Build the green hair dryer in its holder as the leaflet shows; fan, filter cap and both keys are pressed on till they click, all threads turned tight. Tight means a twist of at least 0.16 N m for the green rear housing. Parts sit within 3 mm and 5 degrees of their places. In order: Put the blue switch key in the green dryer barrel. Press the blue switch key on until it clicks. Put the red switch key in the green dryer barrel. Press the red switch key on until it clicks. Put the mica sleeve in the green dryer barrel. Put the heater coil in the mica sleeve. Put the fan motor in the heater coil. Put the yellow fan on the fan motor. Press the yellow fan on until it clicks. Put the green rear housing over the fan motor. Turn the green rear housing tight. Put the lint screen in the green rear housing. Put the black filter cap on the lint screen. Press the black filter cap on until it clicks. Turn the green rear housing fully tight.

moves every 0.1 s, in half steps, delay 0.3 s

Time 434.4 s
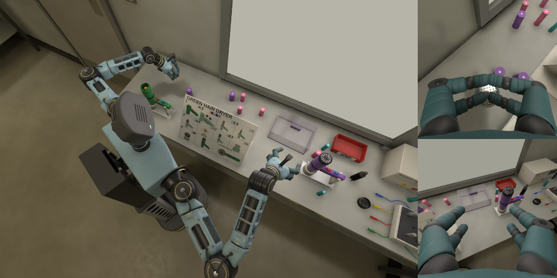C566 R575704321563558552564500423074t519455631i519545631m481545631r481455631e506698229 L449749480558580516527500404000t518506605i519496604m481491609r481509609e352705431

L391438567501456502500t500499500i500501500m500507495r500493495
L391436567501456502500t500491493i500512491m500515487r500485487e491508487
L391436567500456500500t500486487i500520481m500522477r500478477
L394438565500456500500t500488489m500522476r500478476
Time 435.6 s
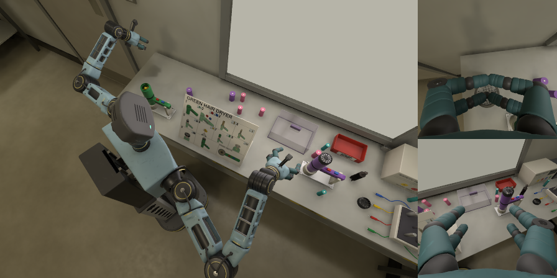C566 R575704321563558552564500423074t519455631i519545631m481545631r481455631e506698229 L403722511536580548580500440000t519507605i519495603m481491609r481509609e347707424

Lt500488490i500516486m500519482r500481482
Lt500485486i500520479m500523475r500478475
Lt500490491i500515486m500522476
L501498498t500493495i500510492m500520480r500480480
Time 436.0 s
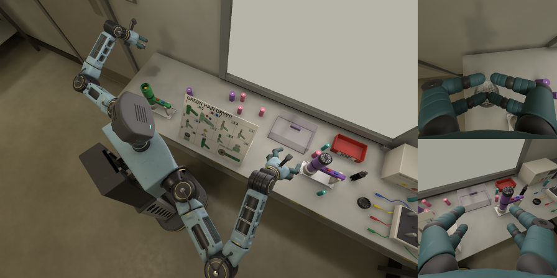C566 R575704321563558552564500423074t519455631i519545631m481545631r481455631e506698229 L402721512535580549581500441004t519511607i519490606m481491609r481509609e347707424

Lt500496497i500506495m500517485r500483484
Lt500499499i500502498m500513489r500487488
Lt500502501i500498501m500509493r500491493
Lt500505503i500493504m500505497r500495497
Lt500506504i500492505m500502499r500497499
Lr500497498
Lt500495496i500507495m500512490r500488490 B500497501
